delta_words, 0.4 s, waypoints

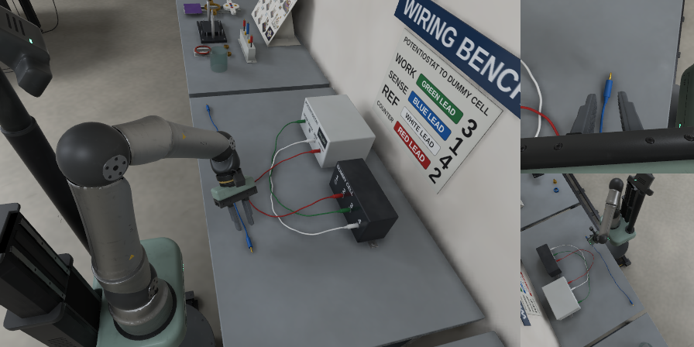R 5 734 472, 32 79 -52, -86 0 -52, 28. Base. Camera 796, 5 74 67, 100 -7 0

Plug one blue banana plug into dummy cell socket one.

R right 13 down 45 near 22 tipaway 0 B500500500
